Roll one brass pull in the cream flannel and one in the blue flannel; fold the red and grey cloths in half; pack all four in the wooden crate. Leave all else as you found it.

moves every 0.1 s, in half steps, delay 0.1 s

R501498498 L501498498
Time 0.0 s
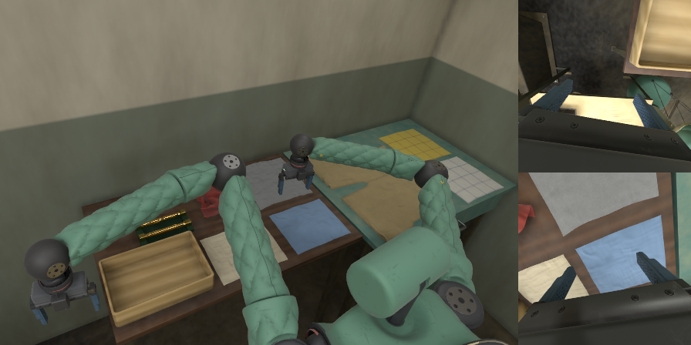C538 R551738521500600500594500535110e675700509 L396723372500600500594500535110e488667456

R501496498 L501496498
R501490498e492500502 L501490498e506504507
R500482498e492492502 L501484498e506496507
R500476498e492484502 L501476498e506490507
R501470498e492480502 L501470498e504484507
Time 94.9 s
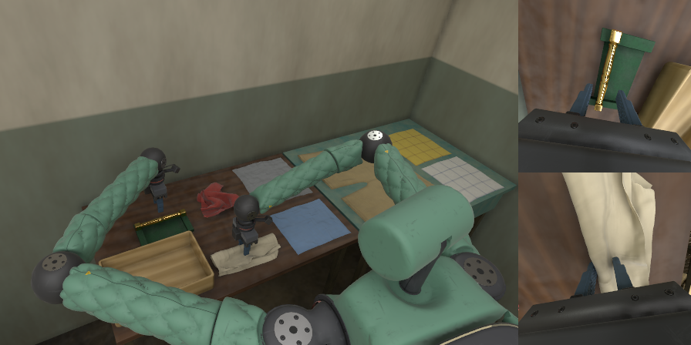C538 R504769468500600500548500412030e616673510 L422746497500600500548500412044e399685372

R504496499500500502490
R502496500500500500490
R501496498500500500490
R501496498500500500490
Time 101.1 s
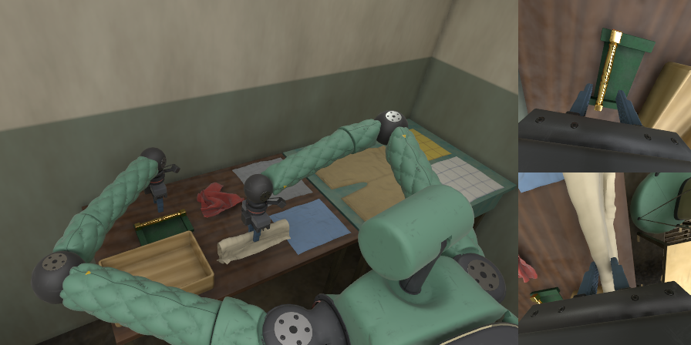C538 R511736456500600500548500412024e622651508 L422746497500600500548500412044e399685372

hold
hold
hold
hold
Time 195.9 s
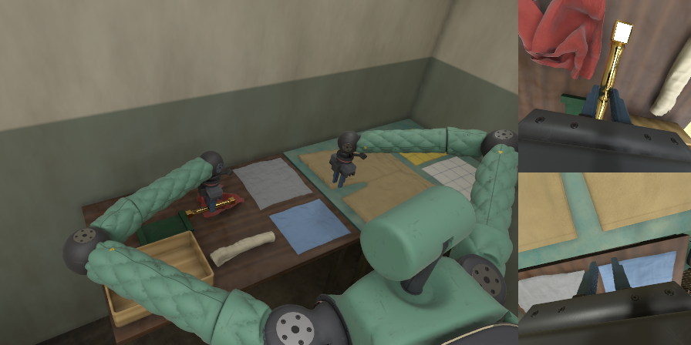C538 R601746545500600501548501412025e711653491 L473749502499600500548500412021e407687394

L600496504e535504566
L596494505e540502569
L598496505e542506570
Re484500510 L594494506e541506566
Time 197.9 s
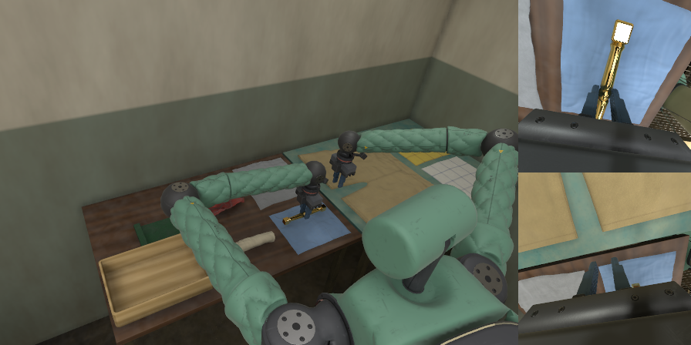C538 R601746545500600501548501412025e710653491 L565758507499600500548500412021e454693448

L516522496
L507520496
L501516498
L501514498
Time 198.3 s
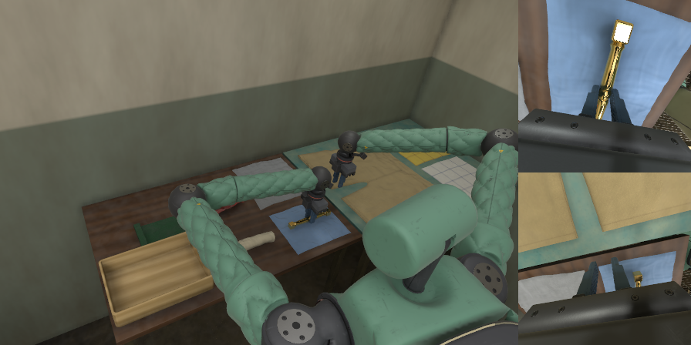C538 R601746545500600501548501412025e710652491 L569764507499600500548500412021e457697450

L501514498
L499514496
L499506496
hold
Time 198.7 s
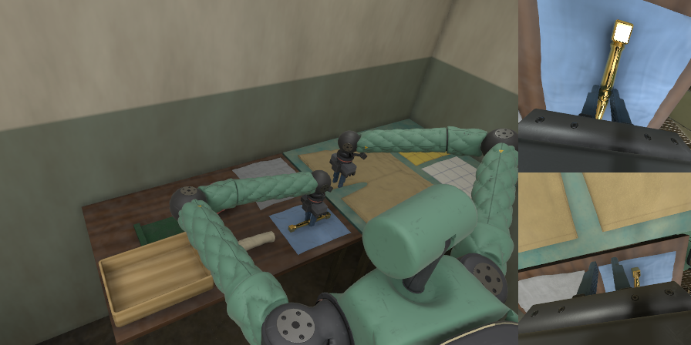C538 R601746545500600501548501412025e710652491 L570768507499600500548500412022e458699451

hold
L498502499500500500510
L498502499500500500509
hold
hold
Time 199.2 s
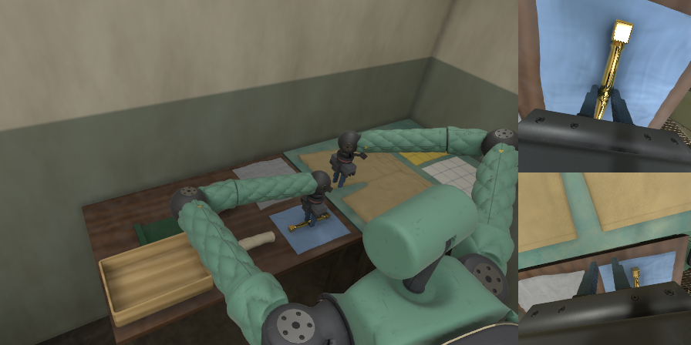C538 R601746545500600501548501412025e710652491 L570769507499600500548500412031e458699451

L500496498500500500505
L500492498
L499490496
hold
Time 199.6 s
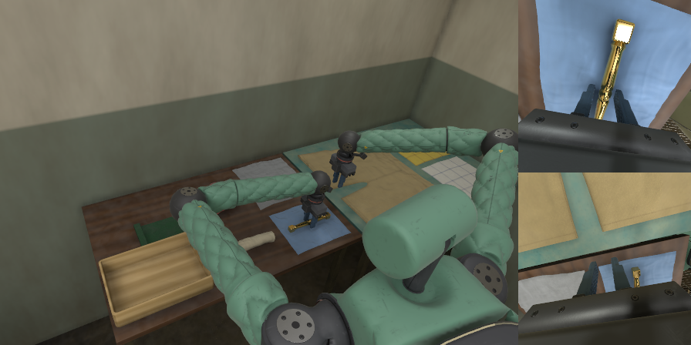C538 R601746545500600501548501412025e710653491 L570768507499600500548500412036e458699451

L500496498
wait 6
L497496497
hold
L497496497
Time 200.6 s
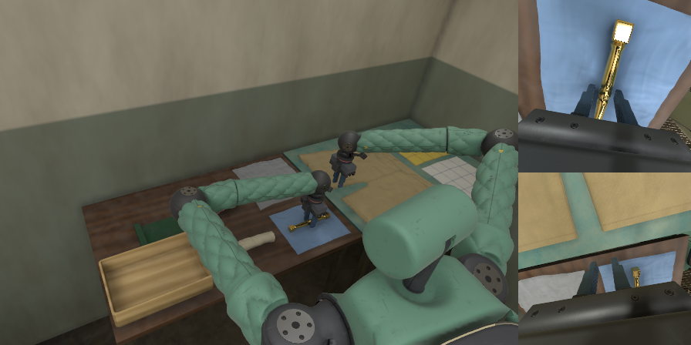C538 R601746545500600501548501412025e710652491 L570768507499600500548500412036e458699451

hold
hold
R491504496 L500472498e503486503
R483510496 L496448499500500500497
R478514493 L478448503
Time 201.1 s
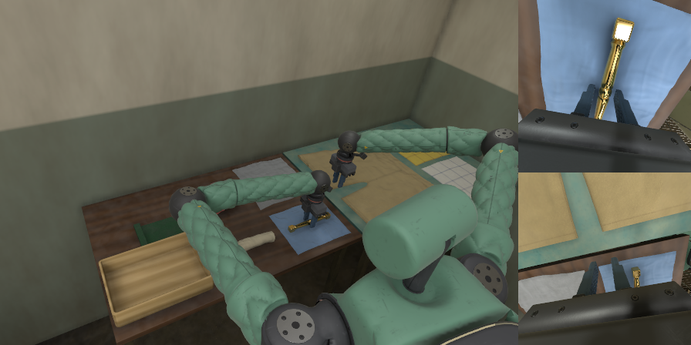C538 R600746545500600501548501412025e710653492 L569767507499600500548500412036e458698450

R475514492 L456470507500500500496
R470516489 L435482512
R466518486 L426490516
R463520482 L424498519
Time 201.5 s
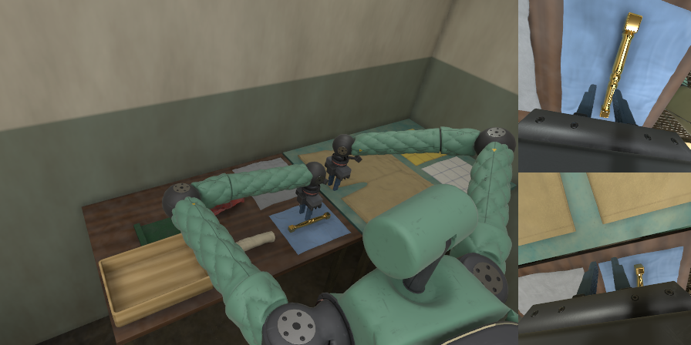C538 R595750544500600501548501412025e705653494 L562759509499600500548500412031e452694447

R460520481e454508524 L430506517500500500496e470504477
R460520479e452508524 L436514516e474508478
R460524481e452512524 L440520515e479514481
R462532480e453518526 L451522512e483518488
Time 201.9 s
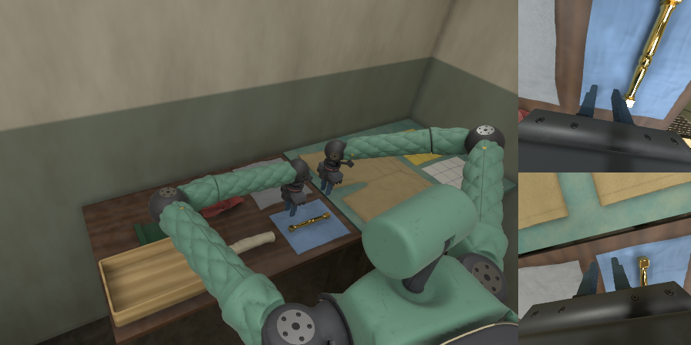C538 R587755540500600501548501412025e697654499 L546761513499600500548500412027e443694440

R465536482 L467520508
R470536485 L482514502
R476536487 L494510499
R488530493 L500508498
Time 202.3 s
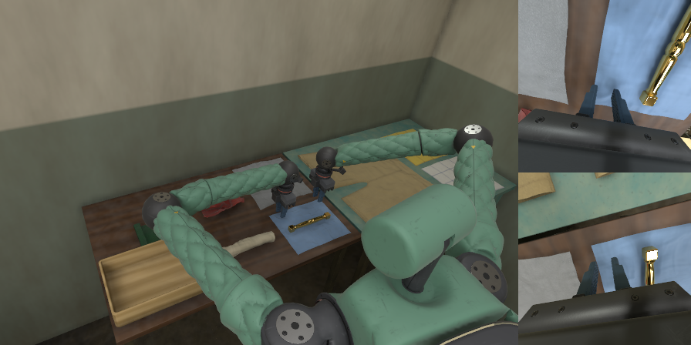C538 R580762537500600501548501412025e691656502 L540765515499600499548500412027e441695438

R495524497 L500510498
R500518498 L499516496
R499514496 L500518498
L500512498
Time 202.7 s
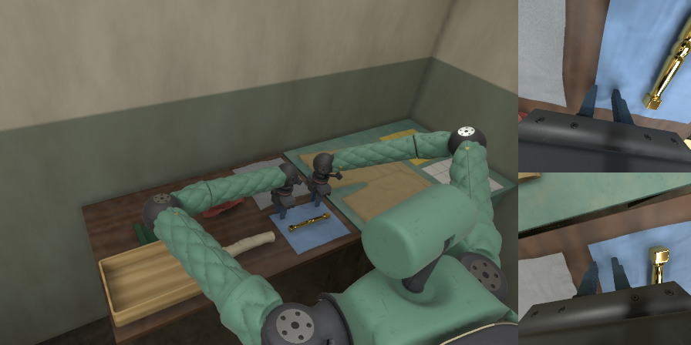C538 R579769537500600501548501412025e689659503 L540768515499600500548500412027e441697438

R500500498500500500495 L499506496500500500490
R501500496 L499504496500500500490
R502500493500500500490 L501504494500500500490
R502500493 L502504491
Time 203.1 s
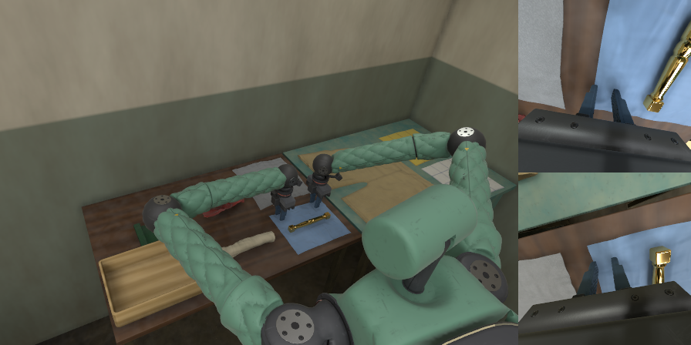C538 R579769536500600501548501412016e689660503 L540769515500600500548500412018e441698438

R502500493500500500494 L502504491500500500492
R504500493 L501504489
R502500493500500500495 L502504491500500500495
R502500491 L502504491
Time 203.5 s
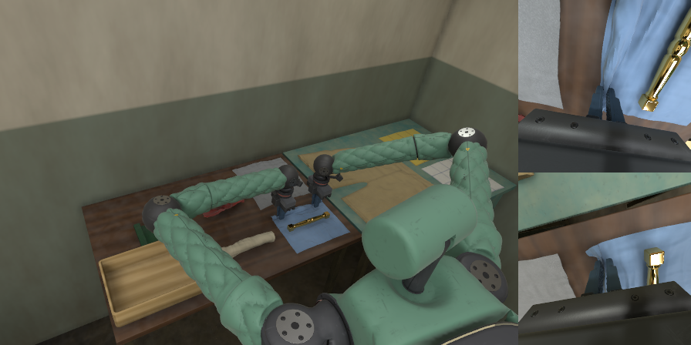C538 R579769536499600500548501412008e690660503 L540769514500600500548500412008e441698438

R502500491 L502504491
hold
hold
R501500498500500500490
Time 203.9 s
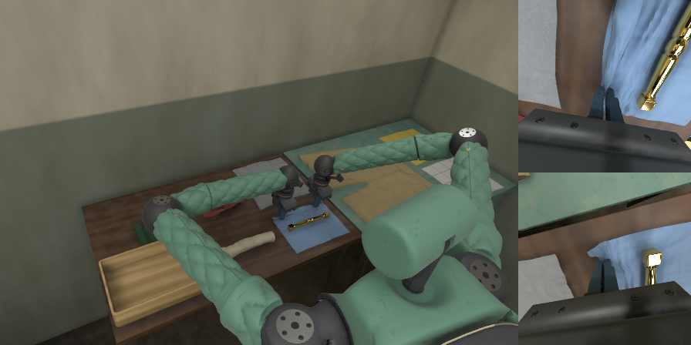C538 R580769535499600500548501412002e690660503 L541769513500600500548500412006e441698438

hold
hold
hold
R502492493e488496503 L500496492
R504484491e492496502 L501488489
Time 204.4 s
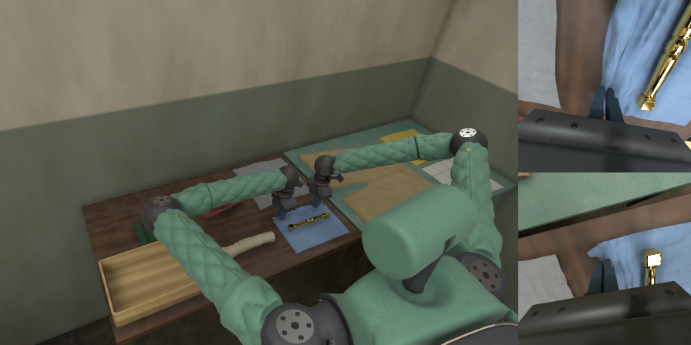C538 R580769535499600500548501412002e691660503 L541769513500600500548500412006e441698438

R504478491e496496501 L503480489
R504476491e496498501 L504476491
R502484493e493504504
R499490496 L499492496
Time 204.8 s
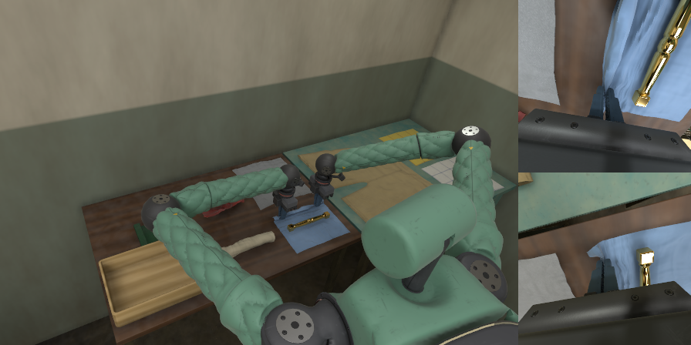C538 R581766533499600500548501412002e692657502 L542767512500600500548500412006e441697438

hold
L500498498
hold
hold
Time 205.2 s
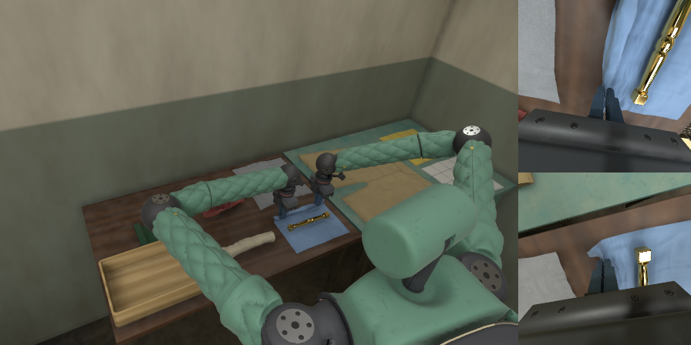C538 R581765533499600500548500412002e692657502 L542766512500600500548500412006e440696438

R499496496
R497496497
hold
R497496497
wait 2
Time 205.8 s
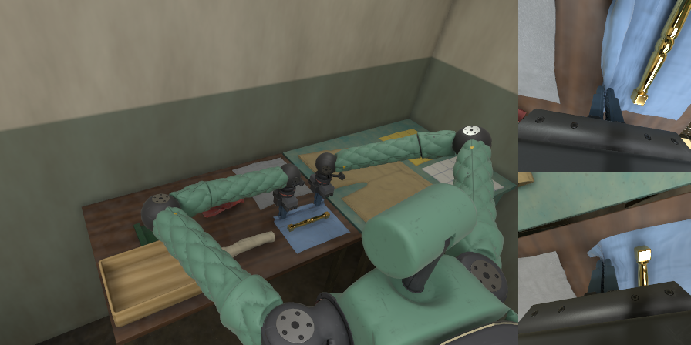C538 R580765533499600500548501412002e692657502 L542766512500600500548500412006e441696438

hold
R506484484 L505486486
R515474470 L512474474
R520468462 L518468465
R520474462 L520472462e500490502
